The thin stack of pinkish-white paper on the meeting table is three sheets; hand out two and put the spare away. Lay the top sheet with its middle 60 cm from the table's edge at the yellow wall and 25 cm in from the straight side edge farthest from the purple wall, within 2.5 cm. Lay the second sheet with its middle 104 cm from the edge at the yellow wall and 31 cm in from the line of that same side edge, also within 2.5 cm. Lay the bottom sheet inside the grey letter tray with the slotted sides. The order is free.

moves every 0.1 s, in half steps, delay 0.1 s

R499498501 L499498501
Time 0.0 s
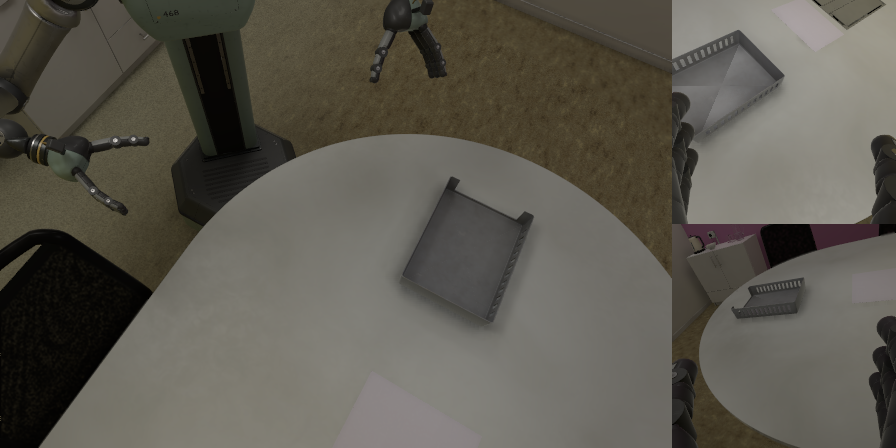C565 R405708370596524484479519404126t500425645i523574647m500574647r477574647e311732438 L548689428514564424405487472126t500576645i523426647m500426647r477426647e553664551

R497494503 L494500480497500500500
R499486504e489488497 L489504446494502500500
R499478504e480480497 L484508417493504499500
R499476504e480478497 L483510401492504497500
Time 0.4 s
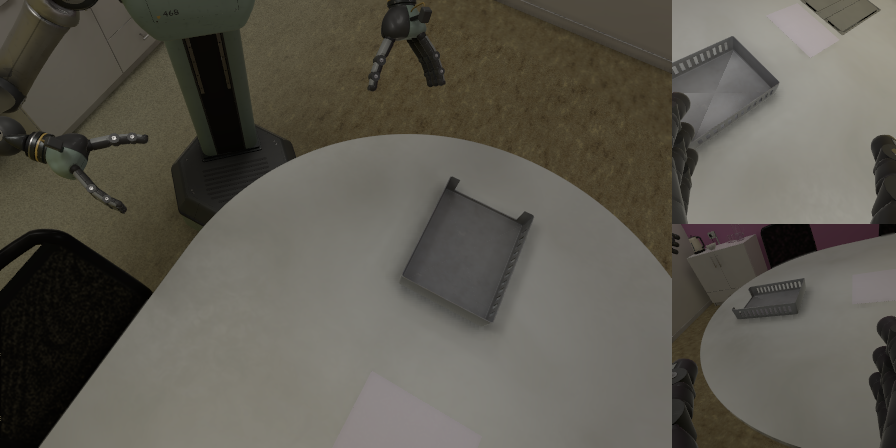C565 R405706371596524484479519404126t500425645i523574647m500574647r477574647e310731437 L547689420513562423404487474126t500576645i523426647m500426647r477426647e557665545

R499474504e487482496 L480508398490504496500
R497472506 L480508401489504497500
R497472508 L480508401489504497500
R497474508 L480508401489504497500
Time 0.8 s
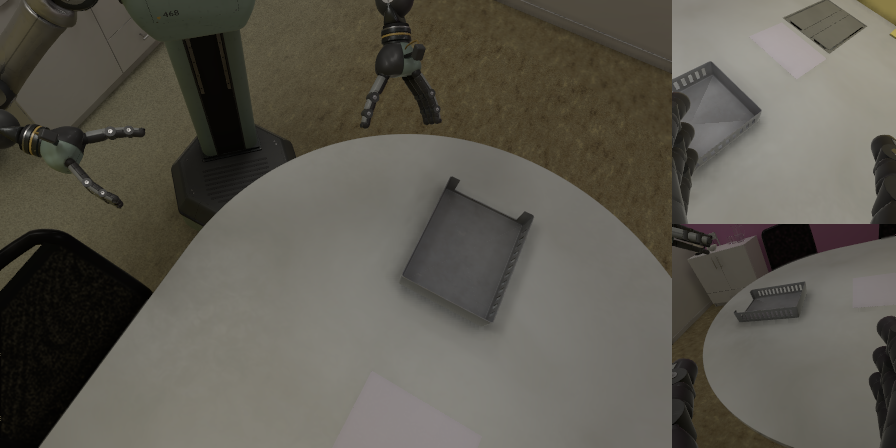C565 R405701371596524484479519404126t500425645i523574647m500574647r477574647e307727436 L543692396511556418403487478126t500576645i523426647m500426647r477426647e566672521

R497476506 L480508398489506497500
R499478504 L480508398489504497500
R499478504 L482506400490504499500
R497480506 L482506400489504497500
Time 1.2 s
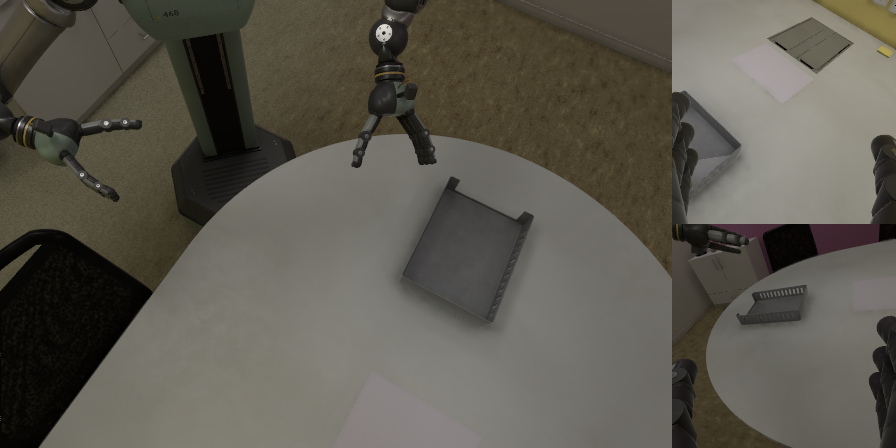C565 R404695372596524484479520404126t500425645i523574647m500574647r477574647e306725434 L538694370508549413402487483126t500576645i523426647m500426647r477426647e566682494

R497482506e510502487 L482508400489504497500e483528421
R499484504e528516477 L483508401489504497500
R499488504e530516479 L483506398489504497500
Re514508489 L482508400489504497500
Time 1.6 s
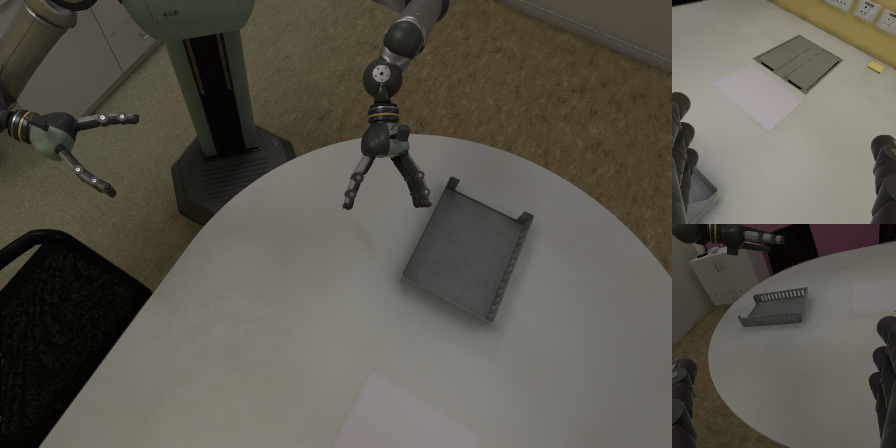C565 R404692373596523484479519404126t500425645i523574647m500574647r477574647e309726431 L534696350506543410402488487126t500576645i523426647m500426647r477426647e563687481

L482506400489504497500
L482506400489506497500e470488431
L482504397489506497500e474454435
R500498503 L484504400487504499500e466446429
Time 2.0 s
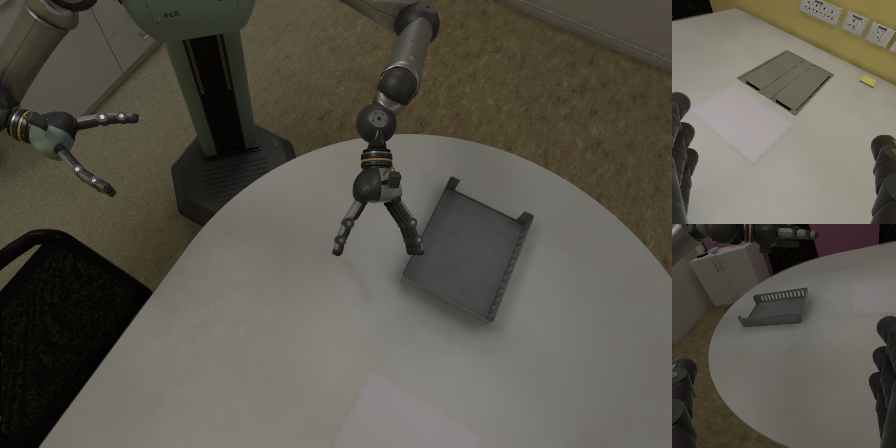C565 R404692373596524484479519404126t500425645i523574647m500574647r477574647e311727430 L530699327503537407401489492126t500576645i523426647m500426647r477426647e556689465

L484506400487504499500e456452425
L486506398489504497500e445468422
L484504400489504497500e431482417
L483506401489504497500e418484415
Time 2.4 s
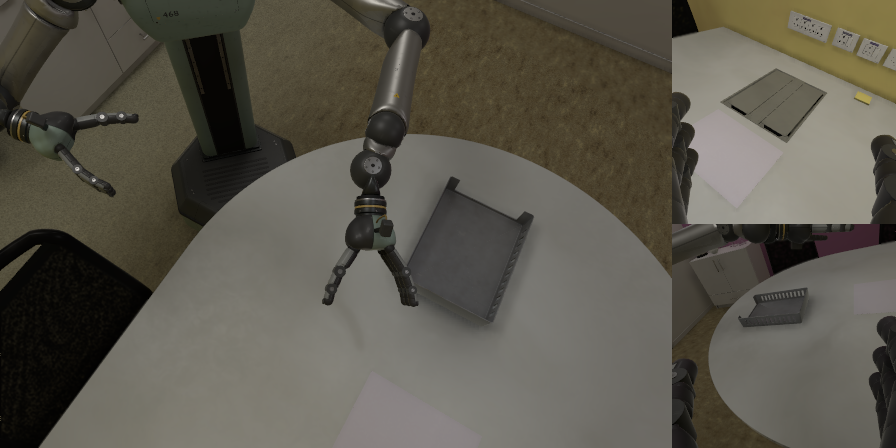C565 R404692373596524484479519404126t500425645i523574647m500574647r477574647e311727430 L526701304501530405401490496126t500576645i523426647m500426647r477426647e547679449

L486504410489504497500e409486418
L489502418490504499500e397494422
L493498442493502499500e408500442
L497494475e445504470
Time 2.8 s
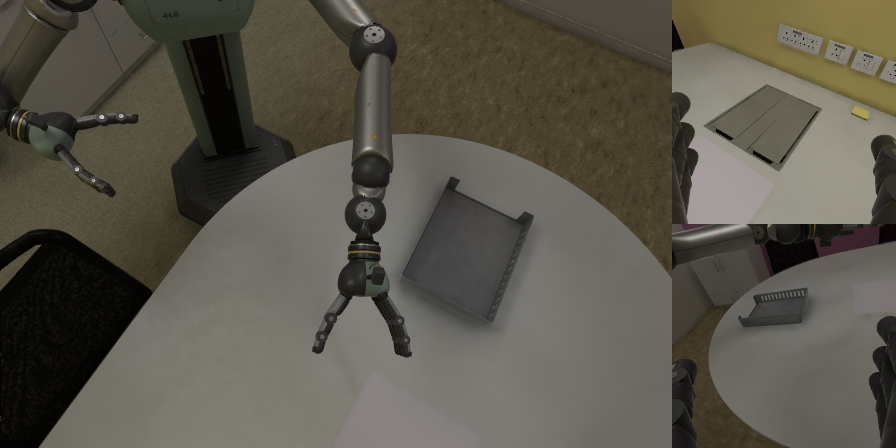C565 R404692372596524484479520404126t500425645i523574647m500574647r477574647e311727430 L522703282498523403400491500126t500576645i523426647m500426647r477426647e523677429

Le479502487
hold
hold
hold
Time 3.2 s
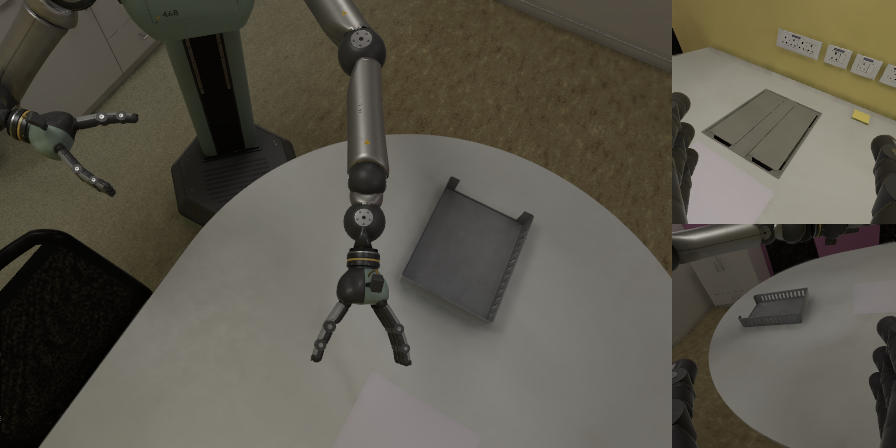C565 R404692373596524484479519404126t500425645i523574647m500574647r477574647e311727430 L522703282498523403400492500126t500576645i523426647m500426647r477426647e522676428

hold
R500496503e506504492 L499496507
R500496506e508506492
hold
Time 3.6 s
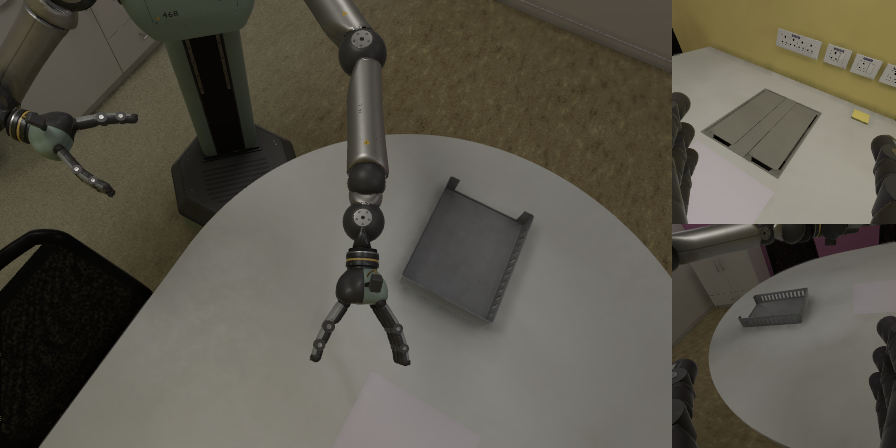C565 R404692373596523484479520404126t500425645i523574647m500574647r477574647e312728430 L522703282498523403400492500126t500576645i523426647m500426647r477426647e522677429

hold
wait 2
R501502501 L501502504
R503508503e501510496 L501508504e493514496
R501518504e501520496 L500518506e493524496
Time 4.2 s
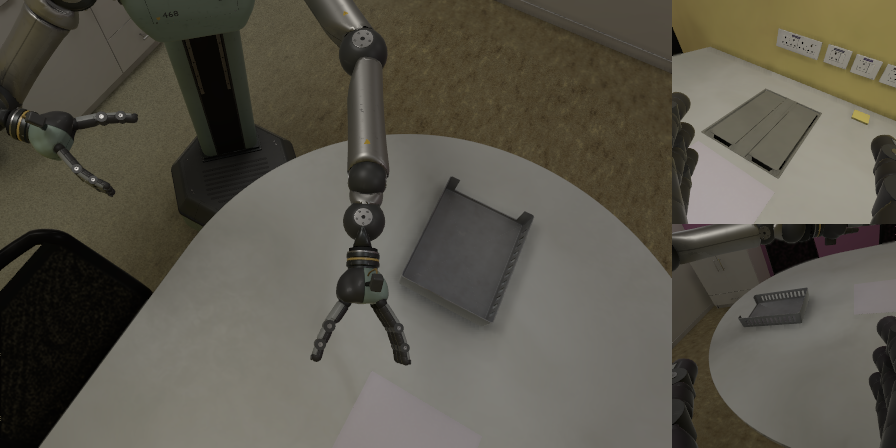C565 R404692373596523484479519404126t500425645i523574647m500574647r477574647e312728430 L522703282498523403400491500126t500576645i523426647m500426647r477426647e522677429

R500526503e501528496 L501526504e494532497
R500532503e500534497 L501532504e493538496
R501540504e501540499 L501540504e493544496
R501546504e501544501 L501546504e492548494
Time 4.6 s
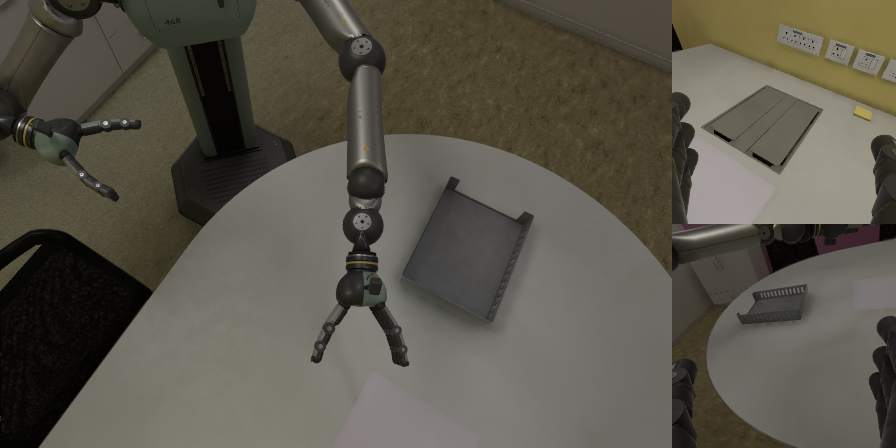C565 R404698373596523484479520404126t500425645i523574647m500574647r477574647e312734430 L522709282498523403400491500126t500576645i523426647m500426647r477426647e523683429

R501550501e501546504 L501548504e490550496
R501544501e501542501 L500544506e492548494
R500534503e501536496 L500534503e493542496
R501534504e500536494 L501534504e492540494
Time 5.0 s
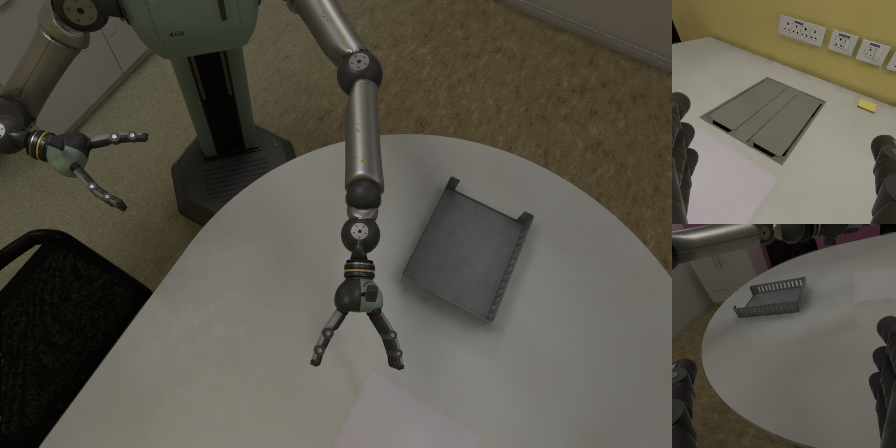C565 R404709373596523484479520404126t500425645i523574647m500574647r477574647e312744431 L522720282498523403400491500126t500576645i523426647m500426647r477426647e522693429

R501538504e500538497 L500536506e493542496
R500540503e501540499 L501540504e493546496
R500536503e500538497 L501538504e492544494
R501538501e500538497 L500538503e492544494
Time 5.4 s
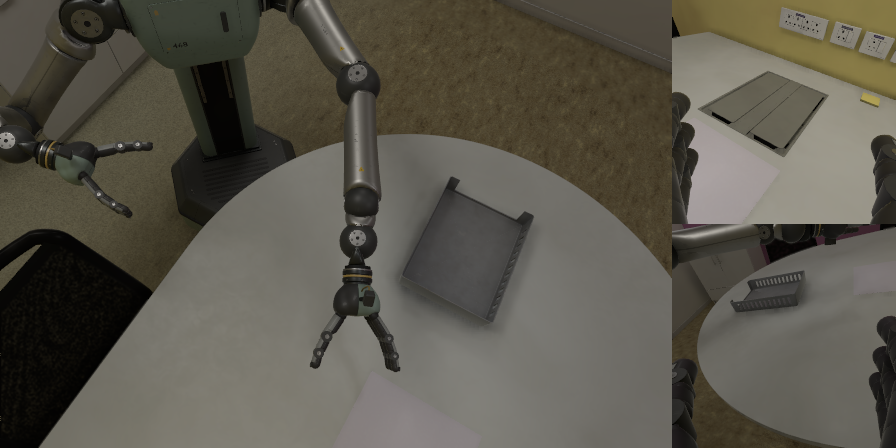C565 R404718373596523484479519404126t500425645i523574647m500574647r477574647e312753431 L522729282498523403400492500126t500576645i523426647m500426647r477426647e522701429

R503538503e500538497 L501536504e493542496
R501536504e501540496 L500536506e493542496
R500538503e501540496 L501536504e493544496
R500542503e501542499 L500540503e492546494
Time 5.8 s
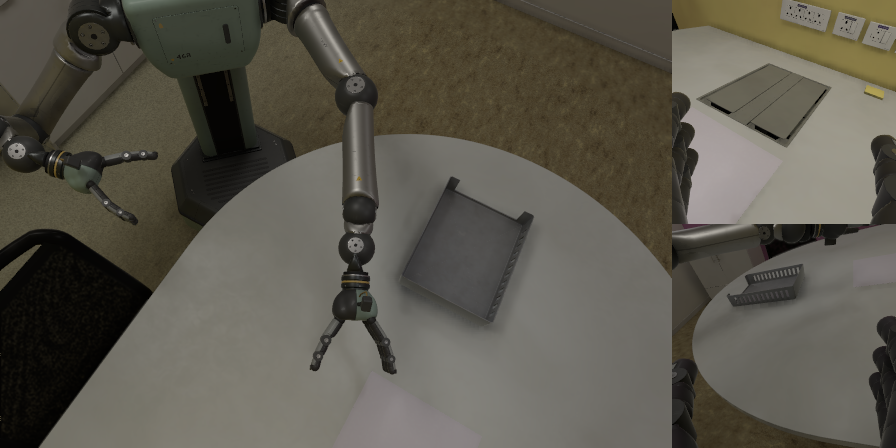C565 R404727373596523484479520404126t500425645i523574647m500574647r477574647e312762431 L522737282498523403400492500126t500576645i523426647m500426647r477426647e522710429

R501540501e500540497 L500540503e492546494
R501538501e500540497 L500540503e493546496
R500538503e501540499 L501540504e493544496
R501538504e501540499 L501538504e494542497
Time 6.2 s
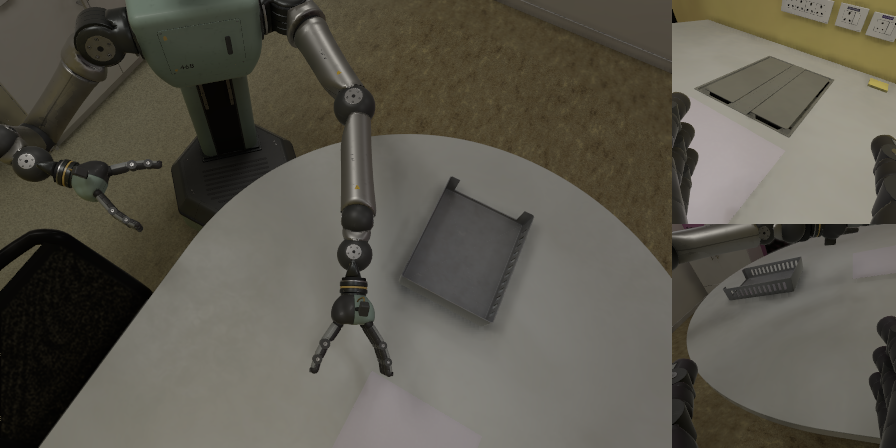C565 R404737373596523484479520404126t500425645i523574647m500574647r477574647e312773431 L522748282498523403400492500126t500576645i523426647m500426647r477426647e522722428

R501538504e500540497 L501536504e494542497
R500540503e500542497 L501540504e493546496
R501540501e500542497 L500540503e493548496
R501538501e500540497 L500538503e493546496
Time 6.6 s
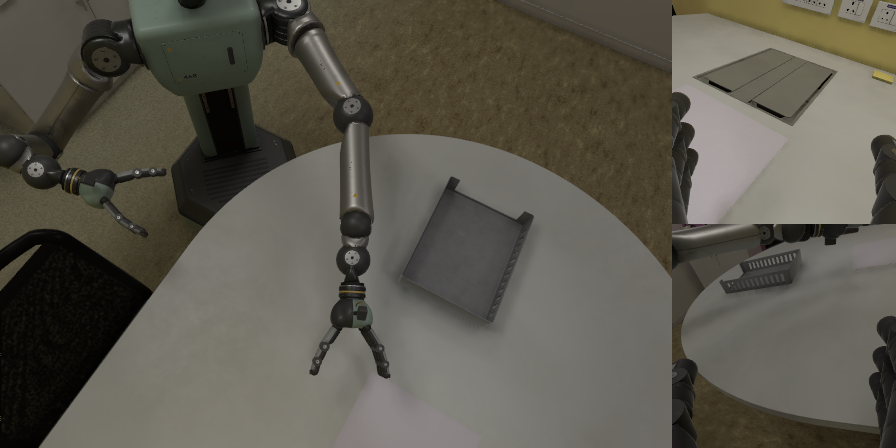C565 R404746373596523484479520404126t500425645i523574647m500574647r477574647e312783430 L522757282498523403400492500126t500576645i523426647m500426647r477426647e522731428

R500540503e501542499 L500540503e493544496
R500542503e501542499 L501542504e494546497
R501540501e501540499 L501538504e494544497
R501538501e500538497 L501536504e494542497
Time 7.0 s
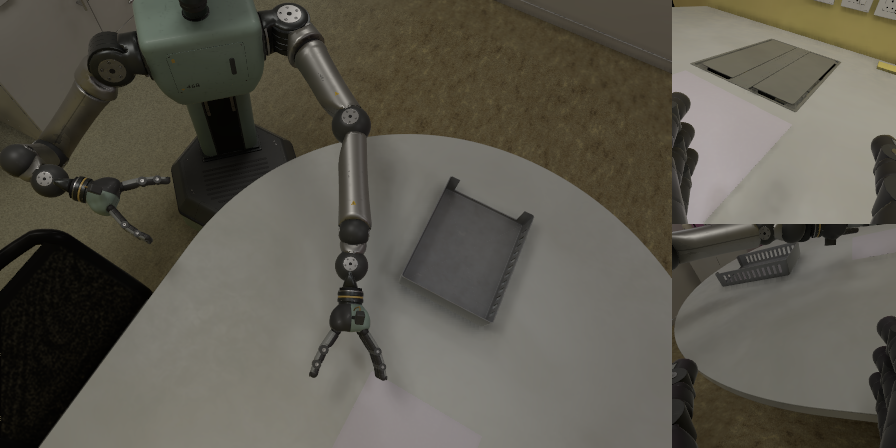C565 R404755373596523484479520404126t500425645i523574647m500574647r477574647e312790431 L522765282498523403400492500126t500576645i523426647m500426647r477426647e522738428

R501532504e500536494 L500532503e494540497
R501526504e500534492 L500528503e494538497
R500518503e500524492 L500518503e494528497
R500512503e500514497 L501508504
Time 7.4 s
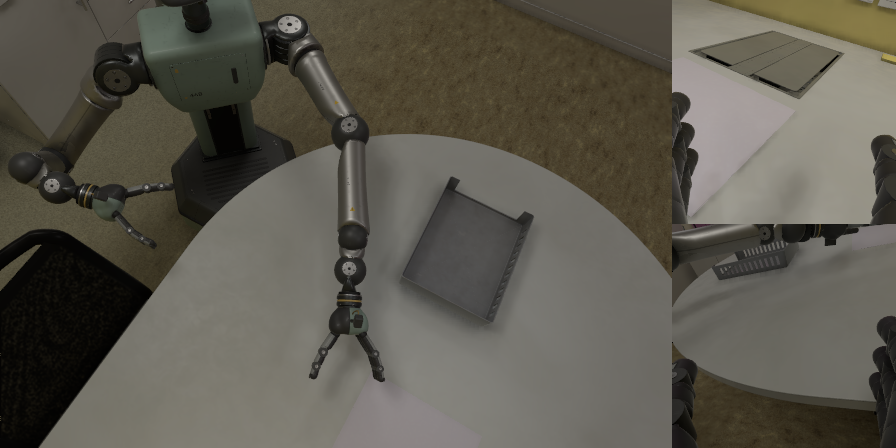C565 R404762373596523484479519404126t500425645i523574647m500574647r477574647e312798430 L522773282498523403400492500126t500576645i523426647m500426647r477426647e522747428

hold
hold
hold
R501500501 L500502503
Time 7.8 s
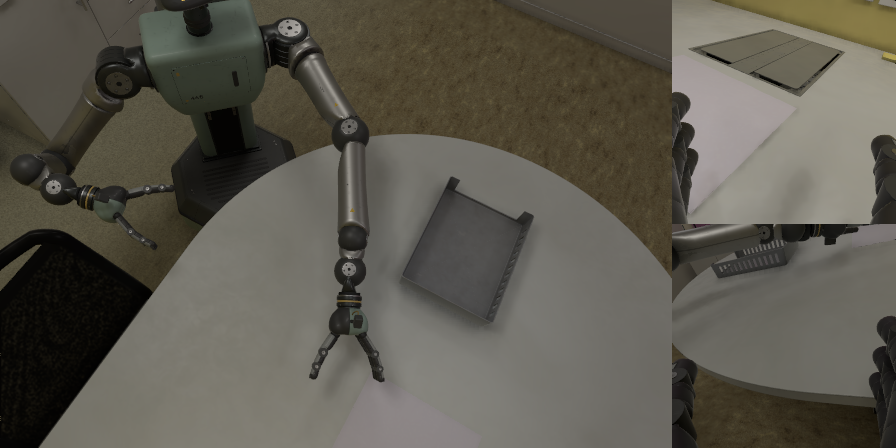C565 R404764373596523484479519404126t500425645i523574647m500574647r477574647e312799430 L522774282498523403400492500126t500576645i523426647m500426647r477426647e522748429

hold
L500506503
L503522497
L504536493500502500500
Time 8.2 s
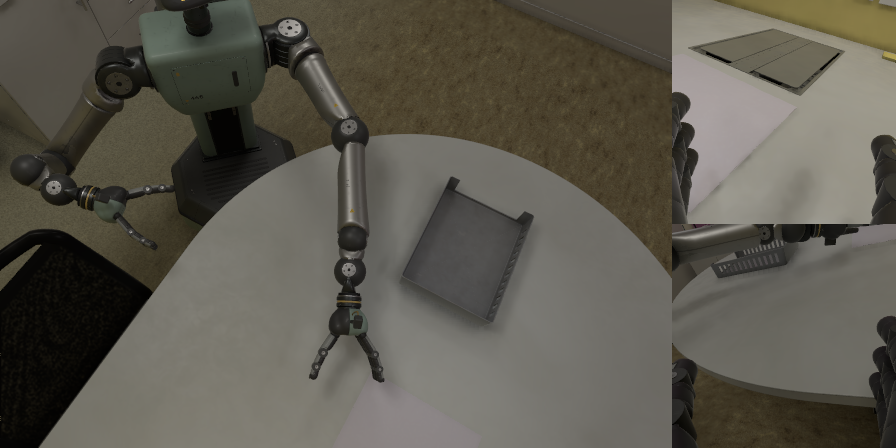C565 R404764373596523484479520404126t500425645i523574647m500574647r477574647e312799429 L522775282498523403400491500126t500576645i523426647m500426647r477426647e522749428

L501536496e467520484
L501526499e472514489
L501514501e479514490
L500516503e482514496
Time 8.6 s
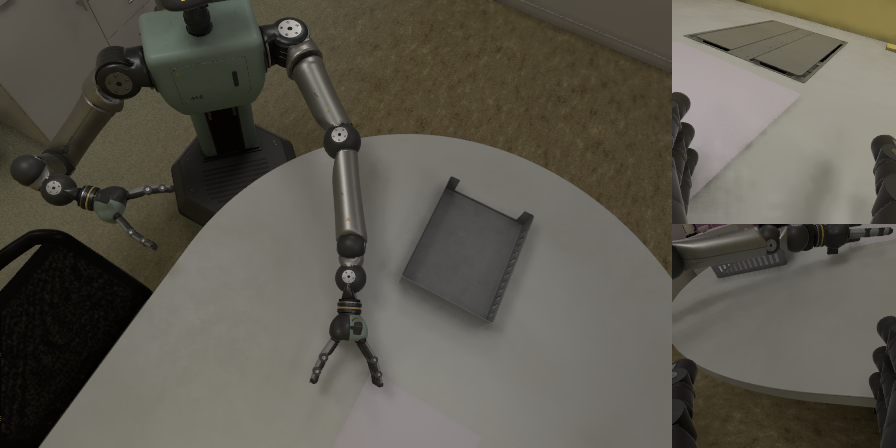C565 R404764373596523484479520404126t500425645i523574647m500574647r477574647e312799429 L523782280497523403400492501126t500576645i523426647m500426647r477426647e517752426

L499516504e484512493
L500512503
L501506504
hold
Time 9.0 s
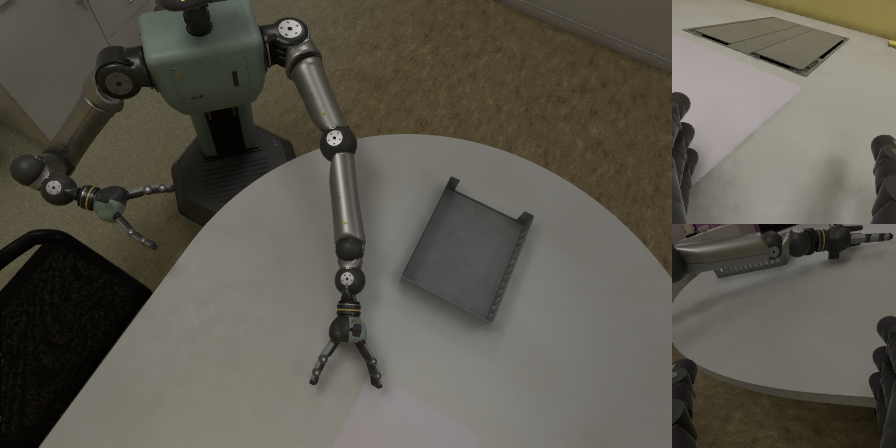C565 R404764373596523484479519404126t500425645i523574647m500574647r477574647e312799430 L523786280497522403400492501126t500576645i523426647m500426647r477426647e515754425

hold
L489504517501498501500
L476504533507496501500e547460521
L463504548510494501500
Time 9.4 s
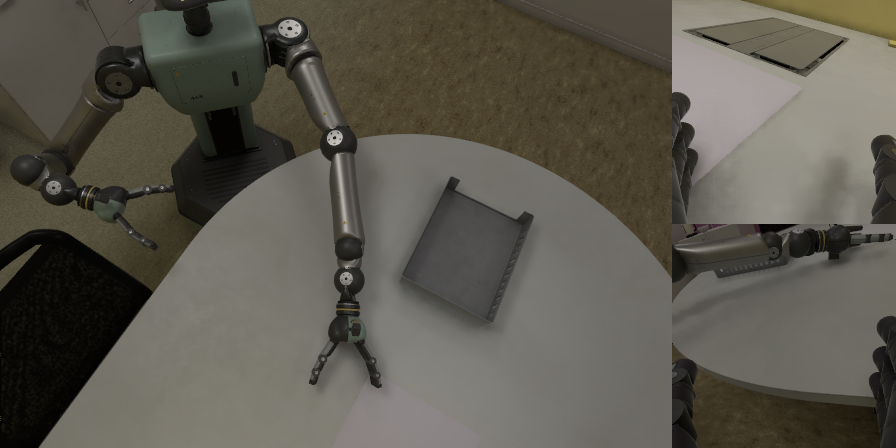C565 R404764373596523484479520404126t500425645i523574647m500574647r477574647e312799430 L522786281498522403400492500126t500576645i523426647m500426647r477426646e517753426

L452506559511494503500
L446506565514494503500
L444504568514494503500
L444504568514494503500
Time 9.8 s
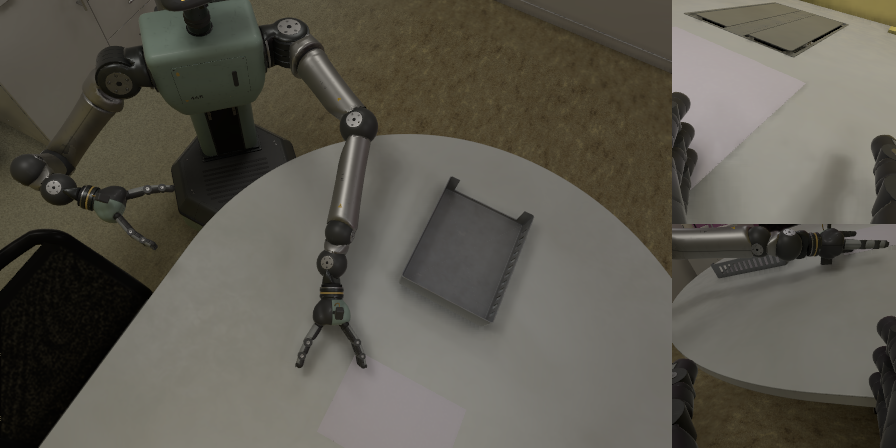C565 R404764373596523484479519404126t500425645i523574647m500574647r477574647e312800429 L513786292503530405400493495126t500576645i523426647m500426647r477425646e529742432

L446504568516494504500r500501501
L445506569516496504500
L445506569516496504500r500502501
L445506569516496504500r500503501
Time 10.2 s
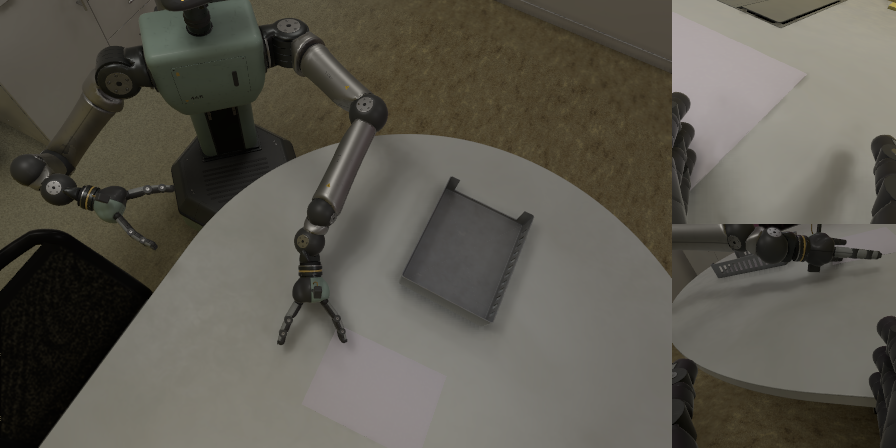C565 R404764373596523484479520404126t500425645i523574647m500574647r477574647e312800429 L501786306506539408401493490126t500576645i523426647m500426647r477424646e533735437

L445506569516496504500r500504501
L445506569516496504500
L445506569514496506500
L445506569514498506500r500503501
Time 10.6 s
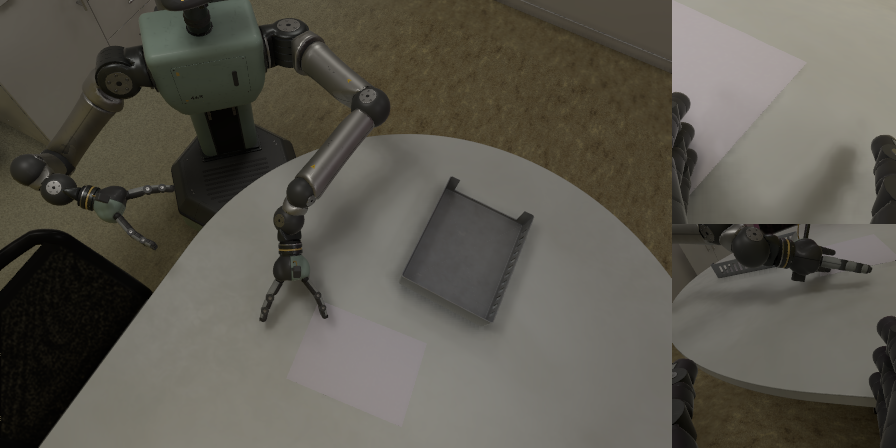C565 R404764373596523484479519404126t500425645i523574647m500574647r477574647e312800429 L489786321509548413401494487126t500576645i523426647m500426647r477425646e534731438

L445508569514498506500
L445508569514496506500
L445508569514496506500e473482484
L445508572513498504500r500504502
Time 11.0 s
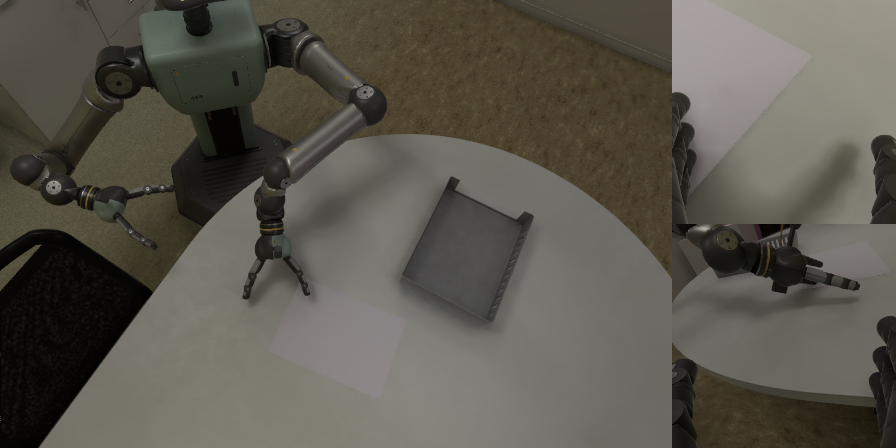C565 R404764373596523484479519404126t500425645i523574647m500574647r477574647e312800429 L477786335510556418401494484126t500576645i523426647m500426647r477425646e531728436

L444508574510498504500r500505502
L446508571
L452506565e465476487
L463506551r500506502e465464493
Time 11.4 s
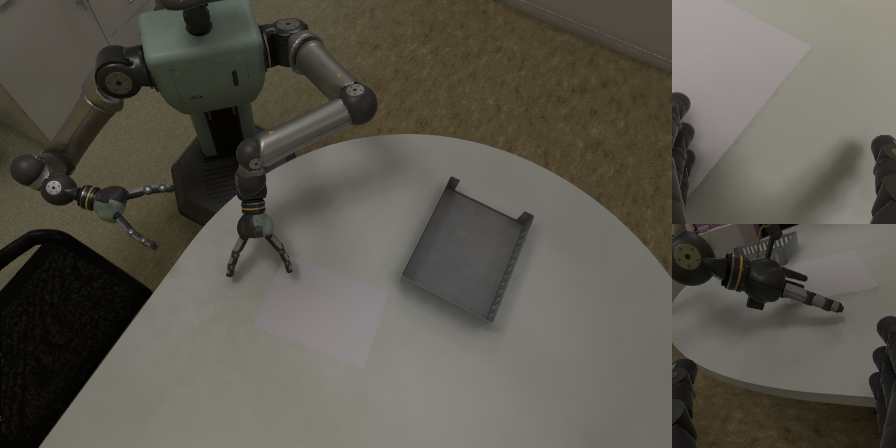C565 R404764373596523484479519404126t500425645i523574647m500574647r477574647e312799430 L466786350511561421402495483126t500576645i523426647m500426647r477424646e524723433

L472506537500498506500r500507503e469464497
L487506521e482482499
L496504510e499496501
L499494504r500507502e500486506
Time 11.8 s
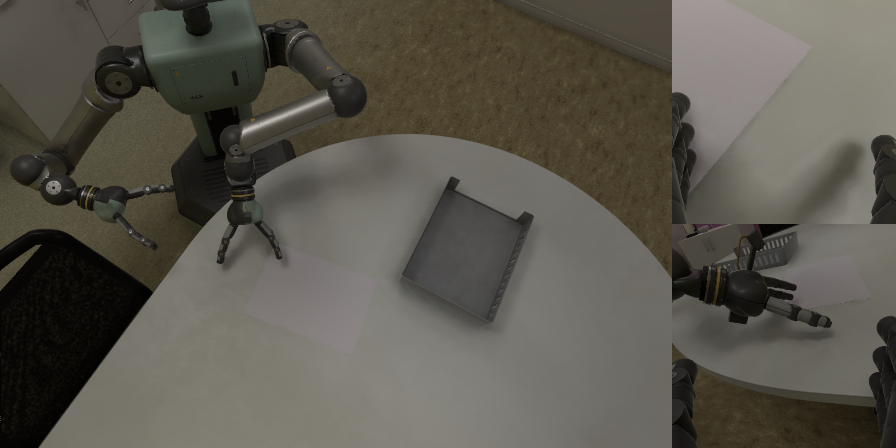C565 R404764373596523484479520404126t500425645i523574647m500574647r477574647e312800429 L460786357511561421402495482126t500576645i523426647m500426647r477425646e517715432

L499480504e499476510
L499462504e497464517
L500456503r500497499e493456521
L501470504r500495499
